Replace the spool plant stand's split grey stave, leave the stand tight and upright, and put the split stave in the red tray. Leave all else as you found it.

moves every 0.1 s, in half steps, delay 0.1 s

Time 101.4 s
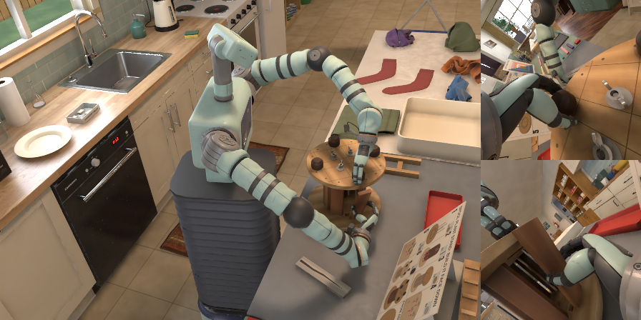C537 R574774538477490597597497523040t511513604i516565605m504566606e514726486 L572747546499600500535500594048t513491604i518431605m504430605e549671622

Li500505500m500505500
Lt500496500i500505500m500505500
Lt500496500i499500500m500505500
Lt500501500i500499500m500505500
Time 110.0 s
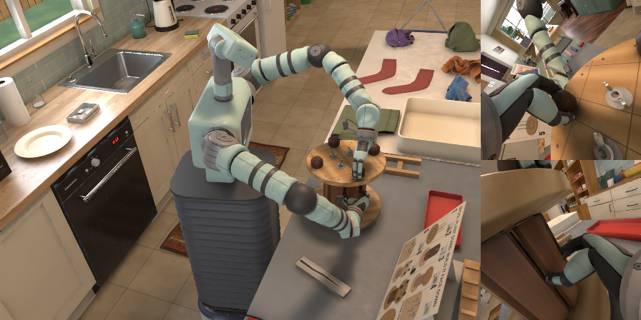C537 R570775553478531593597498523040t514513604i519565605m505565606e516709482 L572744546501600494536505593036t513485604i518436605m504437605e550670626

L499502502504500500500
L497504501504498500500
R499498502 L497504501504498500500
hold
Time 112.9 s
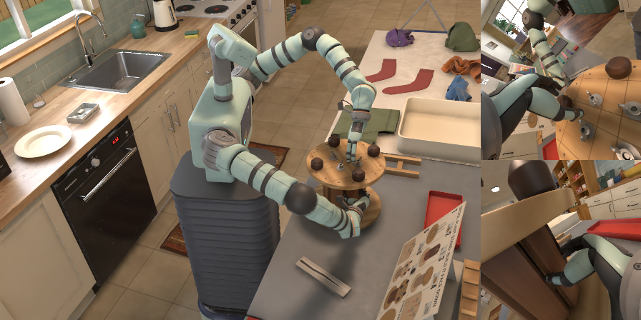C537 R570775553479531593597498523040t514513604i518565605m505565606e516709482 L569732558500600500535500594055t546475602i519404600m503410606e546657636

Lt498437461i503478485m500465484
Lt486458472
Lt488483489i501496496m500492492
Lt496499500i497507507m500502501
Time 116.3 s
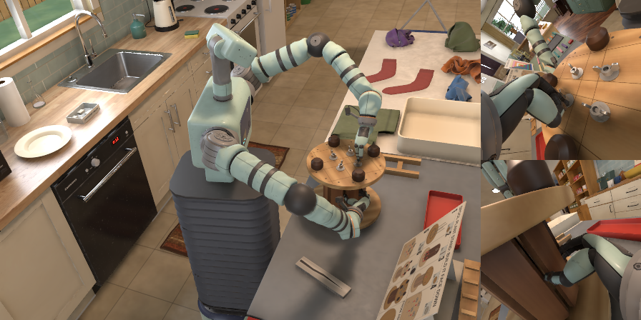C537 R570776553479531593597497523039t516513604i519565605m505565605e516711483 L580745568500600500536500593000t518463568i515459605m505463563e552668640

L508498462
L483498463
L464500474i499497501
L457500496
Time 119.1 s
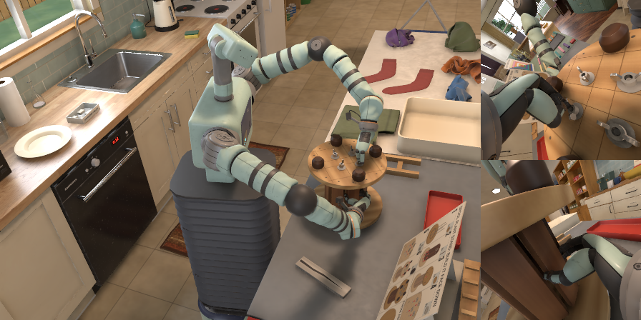C537 R571776553479530593597497523039t518514605i520566605m505566605e516711482 L574746562500600500536500593000t518463568i515462604m505463563e550666636

L486498543i499498501
R494506501 L512498541i499499500
L532498528
L540500504
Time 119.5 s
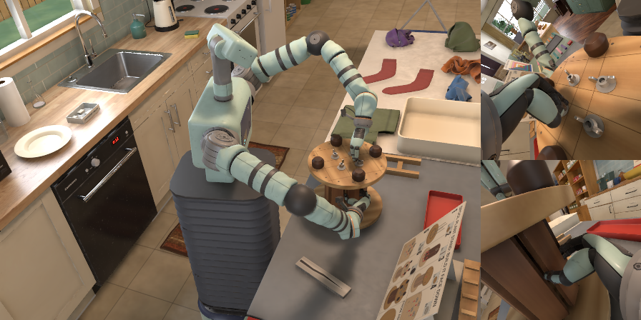C537 R571776553479531593597497523039t517514604i520566605m504566605e516711482 L576746570500600500536500593000t518463568i514458605m505463563e551666642

L538498482
L523498465
L499498457i499498501
L476500463i499498501
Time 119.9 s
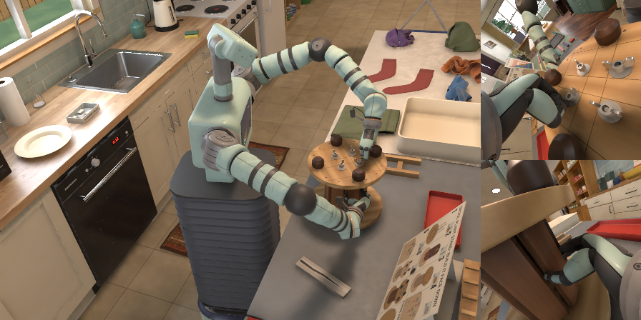C537 R571776553479531593597497523039t517514604i520566605m504566605e516711482 L581746564500600500536500593000t518463568i515463603m505463563e552670636

L459500478i499498501
Rt498537486 L455498504i499496501
L462498525i499496501
L482498539i499497501
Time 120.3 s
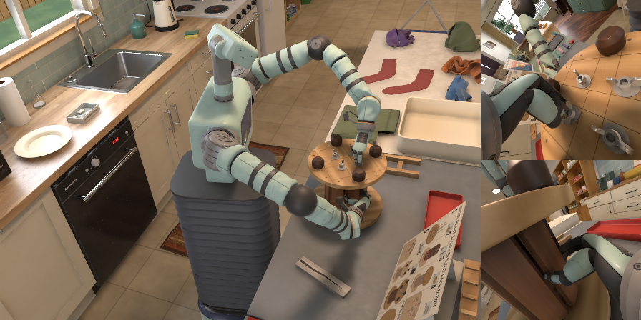C537 R571776553479530593597497523039t517514604i520566605m504566605e516711482 L573746564500600500536500593000t518463568i514458605m505463563e550665638

L505498544i499496501
L521496530
L530494512i500502499
L529494500i500504499
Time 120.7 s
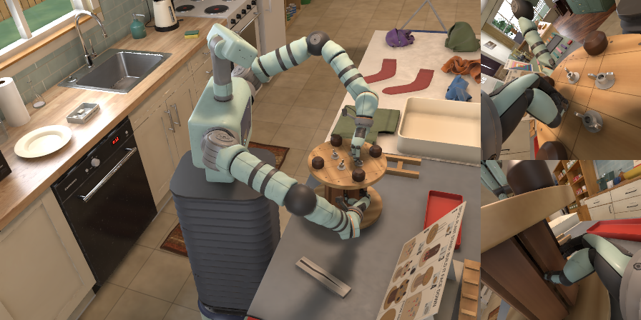C537 R571776553479531593597497523039t517514604i520566605m504566605e516711482 L577746570500600500536500593000t518463568i514455606m505463563e551666642

L524494489i500505499
Rt497537486m500484495 L518496483
L511498479i500502499
L504498476
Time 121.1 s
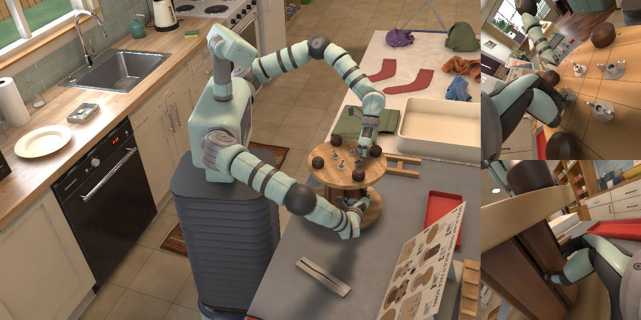C537 R571776553479531593597497523039t517514604i520566605m504566605e516711482 L581745567500600500536500593000t518463568i515464603m505463563e552669638

L500498478i500499500
L496498481i499496502
L492498483i498494503
Li498491504
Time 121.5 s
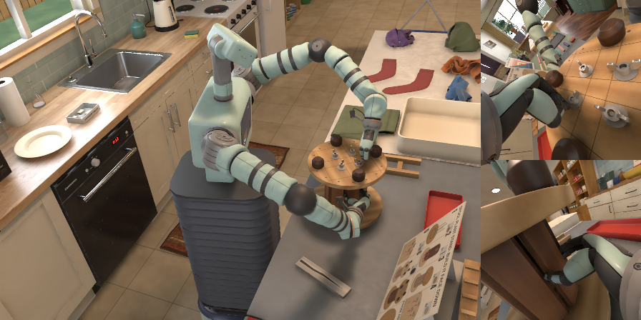C537 R571776553479531593597497523039t517514604i520566605m505566605e516711482 L581745564500600500536500593000t518463568i516469601m505463563e552669636

Li498491504
Li497488504
Li497487504
Li497488504
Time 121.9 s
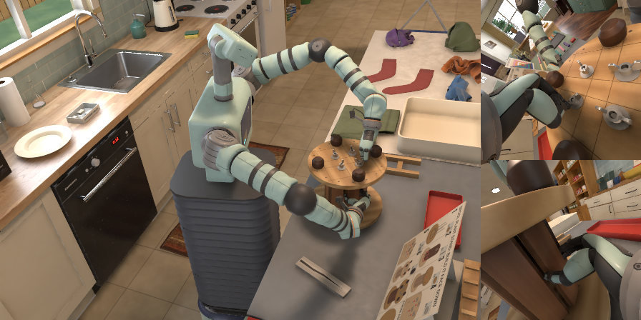C537 R571776553479531593597497523039t517514604i520566605m505566605e516711482 L581745564500600500536500593000t518463568i516468601m505463563e552669636

Li497486505
Li497485506
Rt496537486 Li496484506
Li496483506
Li497483505
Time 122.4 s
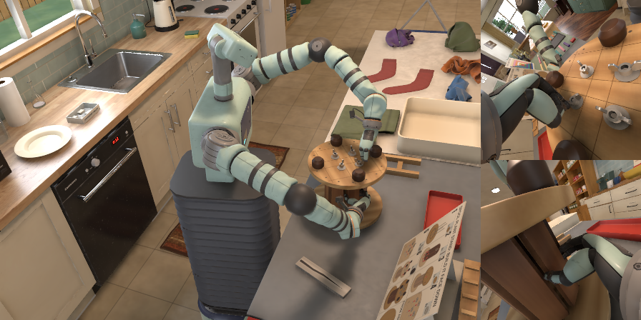C537 R571776553479531593597497523039t516514604i520566605m505566605e516711482 L581745564500600500536500593000t518463568i516466602m505463563e552669636

Li497483504
L495498492i497483504
L498496499i496481504
L500490507i496481504
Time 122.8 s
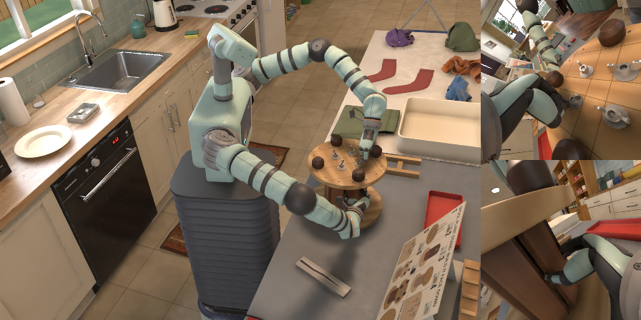C537 R571776553479531593597497523039t516514604i520566605m505566605e516711482 L581745565500600500536500593000t518463568i515463604m505463563e552669636

L495472508
L479458503i497486502
L442466501
L412486500i500503499
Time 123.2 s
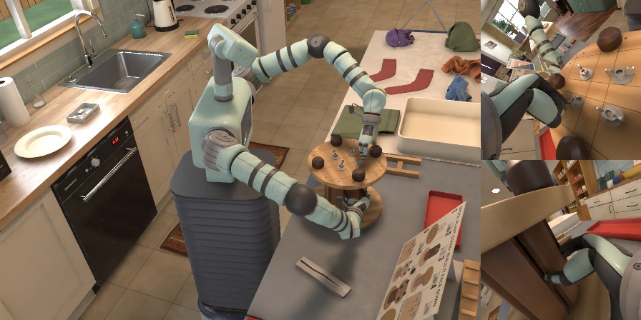C537 R571776553479531593597497523039t516514604i520566605m505566605e516711482 L578739566500600500536500593000t518463568i513449607m505463563e549662640

L408502502i501507498
L422512502i501509498
L456522502i501505499
L484530499
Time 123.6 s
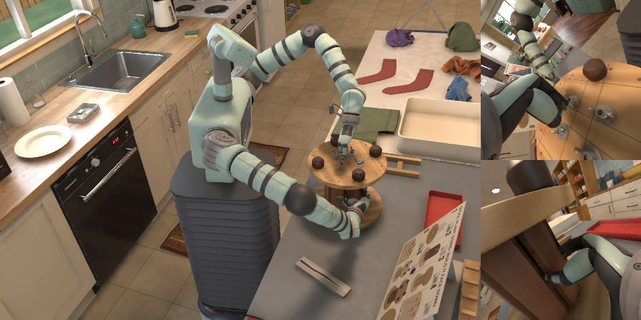C537 R571776553479531593597497523039t516514604i520566605m505566605e516711482 L561740566501600500536500593000t518463568i514458605m505463563e546657642

L497520501
hold
hold
hold
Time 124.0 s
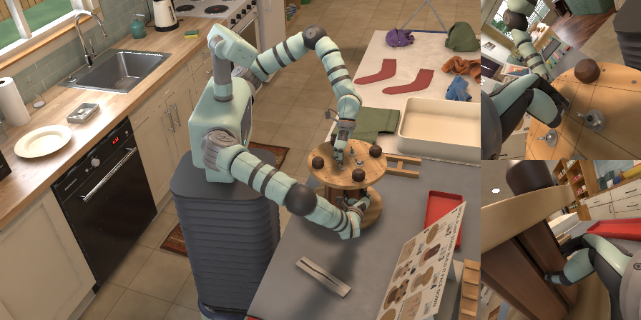C537 R571776553479531593597497523039t516514604i520566605m505566605e516711482 L559745566500600500536500593000t518463568i515460605m505463563e547659642

hold
L498498499
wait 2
Rt495537486m500484496
hold
L502498501
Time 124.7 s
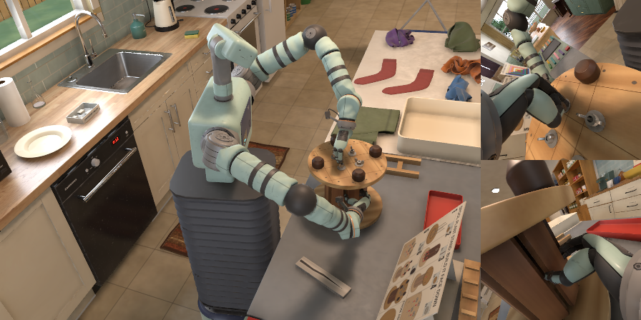C537 R571776553479531593597497523039t516514604i520566605m505566605e516711482 L559745566500600500536500593000t518463568i515460605m505463563e547659642

L517498504
L532498502
L531498485
L519498467
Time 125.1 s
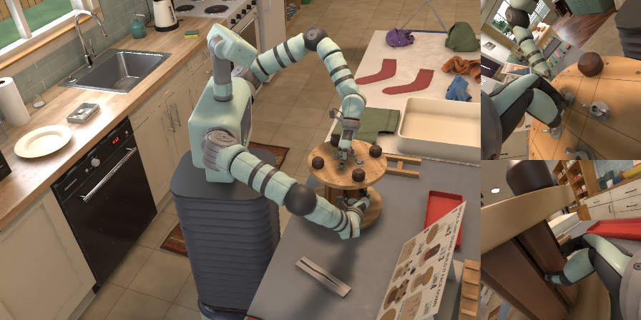C537 R571776553479531593597497523039t516514604i520566605m505566605e516711482 L565745565500600500536500593000t518463568i515460605m505463563e549661640

L496498459
L476500463
L463500481
L456500502i499495502
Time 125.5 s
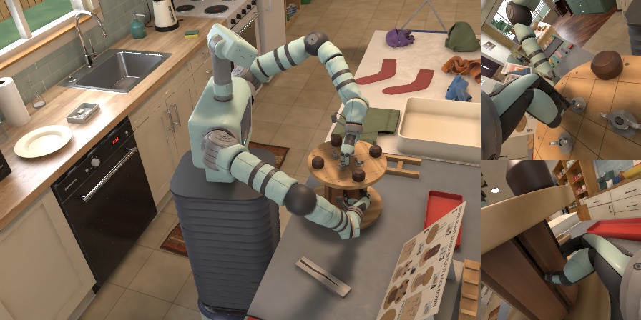C537 R571776553479531593597497523039t516514604i520566605m505566605e516711482 L563745559500600500536500593000t518463568i515463603m505463563e548662635

L464498527
L480498542i499497501
L506498542
L529498533
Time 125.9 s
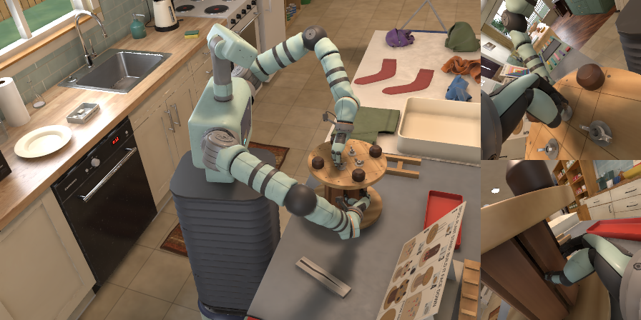C537 R571776553479531593597497523039t516514604i520566605m505566606e516711482 L558745565500600500536500593000t518463568i514455606m505463563e547659641

L538498511
L541500488
L529500466i500503499
L509498456i500502499
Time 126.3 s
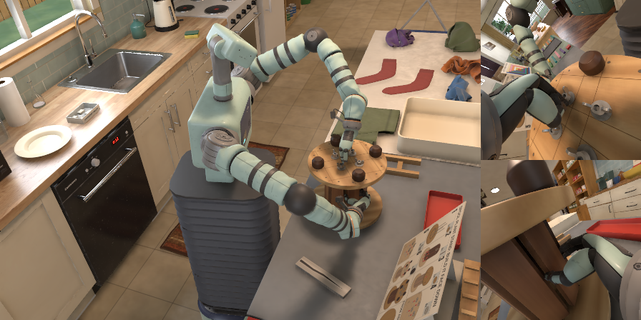C537 R571776553479531593597498522039t516514604i520566605m505566606e516711482 L565745564500600500536500593000t518463568i515461604m505463563e549662639

L485500461
L464500474i500498501
L454500497i499496502
L459500519i499497502
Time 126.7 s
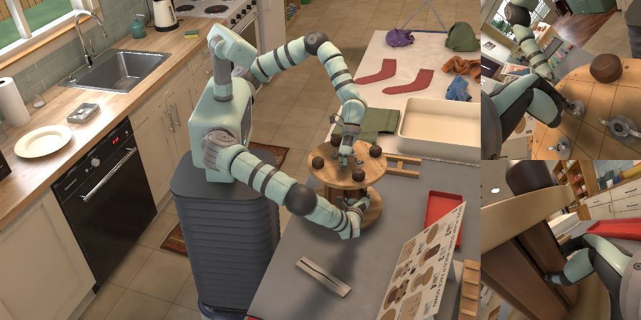C537 R571776553479530593597497523039t516514604i520566605m505566606e516711482 L561745558500600500536500593000t518463568i515463603m505463563e548662635

L479498536i499497501
L501498543i499498501
L523498534
L539498518
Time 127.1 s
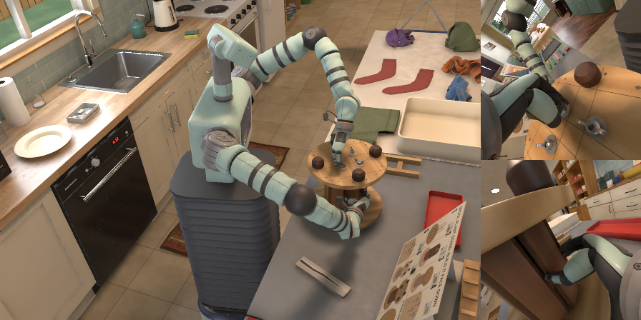C537 R571776553479531593597497523039t516514604i520566605m505566606e516711482 L558745566500600500536500593000t518463568i514456606m505463563e547659641

L540498493i500502499
L533498471i500503499
L512498460
L488500459i500499501
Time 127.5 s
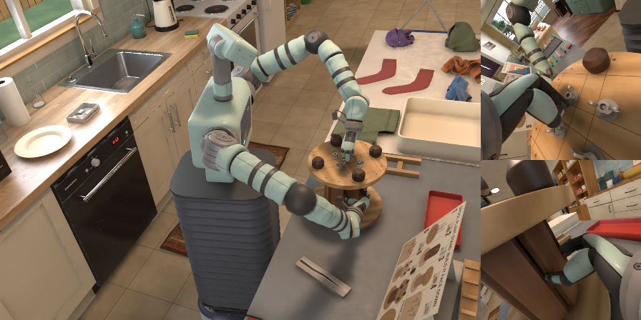C537 R571776553479531593597498523039t516514604i520566605m505566606e516711482 L565745563500600500536500593000t518463568i515463604m505463563e549662639

L468500472
L456500491i499497501
L459500516i499495502
L472498536
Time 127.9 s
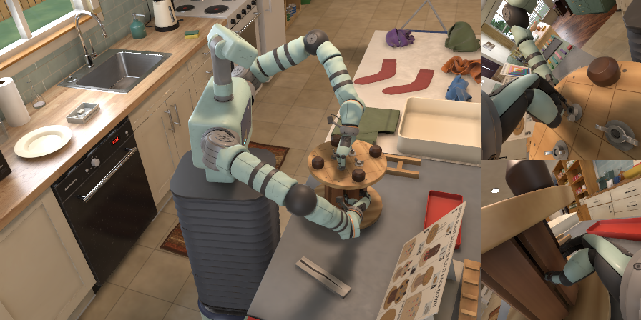C537 R571776553479530593597497523039t516514604i520566605m505566606e516711482 L559746559500600500536500593000t518463568i515461604m505463563e548661635

L496498543i499498501
L518498538
L535498520i500502499
L543498499
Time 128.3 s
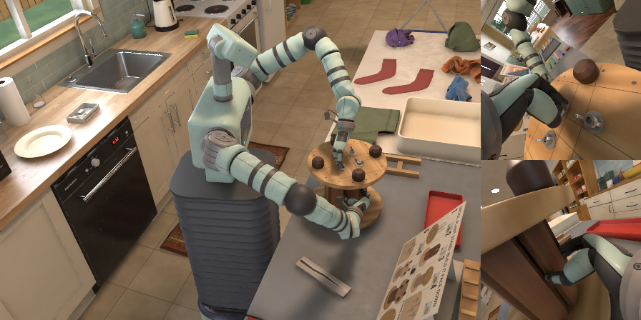C537 R571776553479531593597497522039t516514604i520566605m505566606e516711482 L561746567500600500536500593000t518463568i514457606m505463563e548660642

L534500477i500502499
L517498459
L491498459i500499501
L471500467
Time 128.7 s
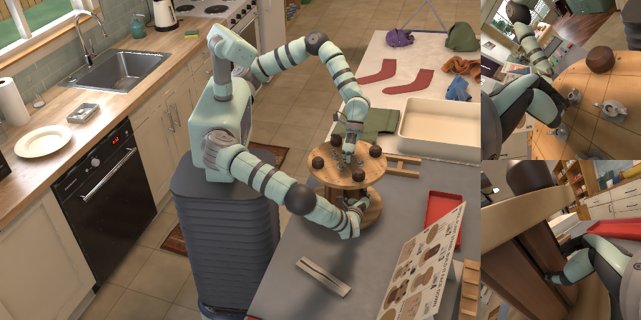C537 R571776553479531593597498523039t516514604i520566605m505566606e516711482 L565746560500600500536500593000t518463568i515464603m505463563e549663636

L458500487i499498501
L455500511i499495502
L469498533i499495502
L489496543i499497501
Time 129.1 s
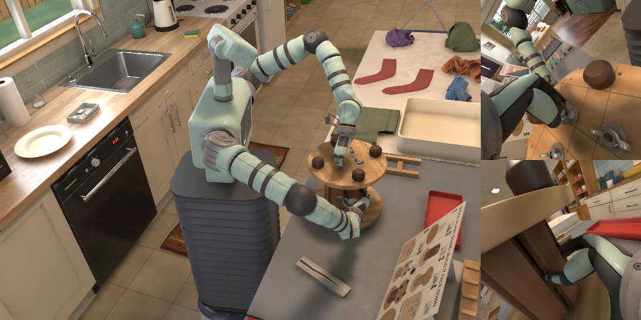C537 R571776553479530593597497523039t516514604i520566605m505566606e516711482 L557746561500600500536500593000t518463568i514458605m505463563e547660638

L509494537
L523492524
L527494510
L529496500
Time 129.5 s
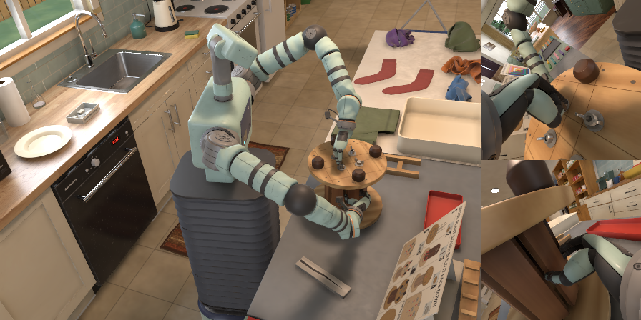C537 R571776553479531593597497522039t516514604i520566605m505566606e516711482 L560745567500600500536500593000t518463568i514455606m505463563e548660642

L525496490i500504499
L521496485i500504499
L515498481i500503499
L506498480
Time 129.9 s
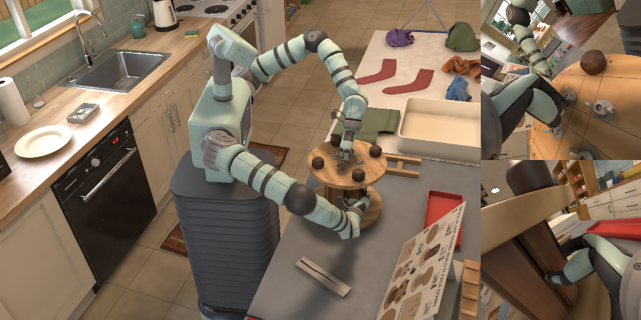C537 R571776553479531593597498523039t516514604i520566605m505566606e516711482 L565745564500600500536500593000t518463568i515462604m505463563e549662639

L500498481
L498498484
hold
Li499494502
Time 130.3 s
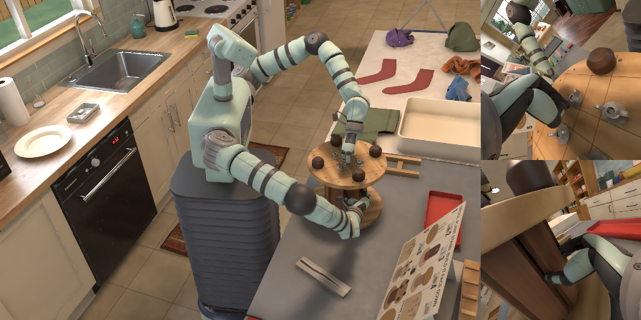C537 R571776553479531593597497523039t516514604i520566605m505566606e516711482 L565745562500600500536500593000t518463568i515465603m505463563e549662637

L498498496i499493502
Li498493503
Li498492503
hold
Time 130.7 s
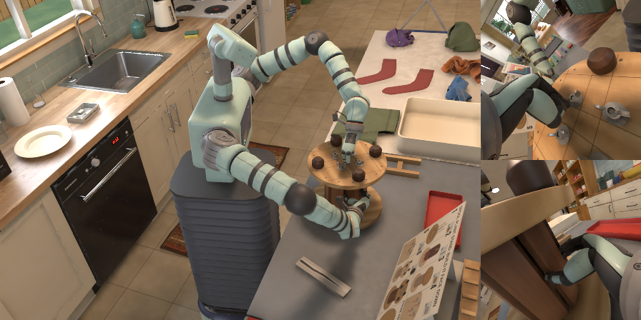C537 R571776553479531593597497523039t516514604i520566605m505566606e516711482 L565745562500600500536500593000t518463568i515465603m505463563e549662637

Li498492503
hold
Li498492503
Li498491503
Li498490503
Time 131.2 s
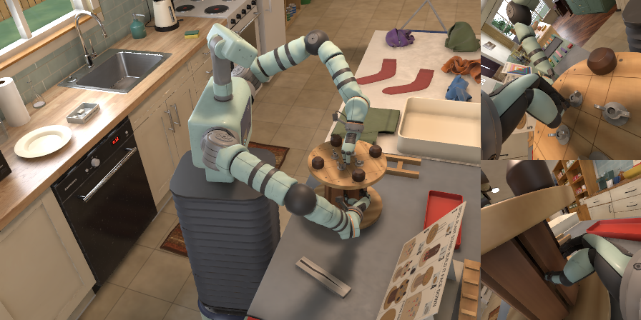C537 R571776553479531593597497523039t516514604i520566605m505566606e516711482 L565745562500600500536500593000t518463568i515464603m505463563e549662637

L495498492i498490503
L494498487i498489503
L493498488
hold
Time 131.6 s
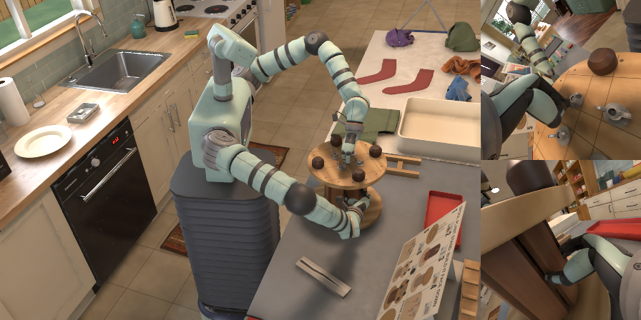C537 R571776553479531593597498523039t516514604i520566605m505566606e516711482 L565745561500600500536500593000t518463568i515463603m505463563e549662636

L495498492
Rt497538485
hold
Li498488503
Li498487504
hold
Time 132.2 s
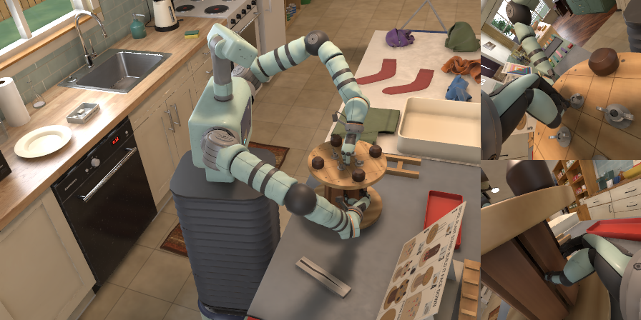C537 R571776553479531593597497523039t516514604i520566605m505566606e516711482 L565745561500600500536500593000t518463568i515464603m505463563e549662636

Li497486504
Li497484504
L496498495i497483504
L500498504i497482504
L502492511i497483504
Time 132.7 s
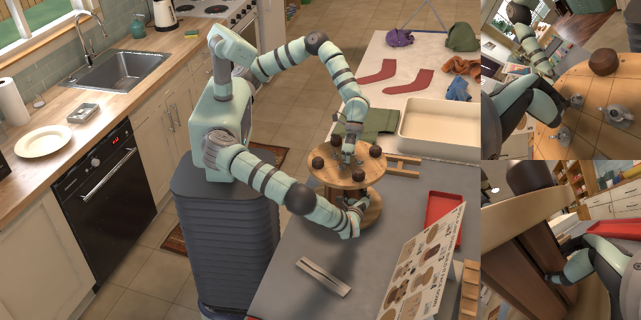C537 R571776553479531593597497523039t516514604i520566605m505566606e516711482 L565745561500600500536500593000t518463568i515461604m505463563e549662637

L499474513i497485503
L490458520
L469468544i498492501
L453488569i500503499
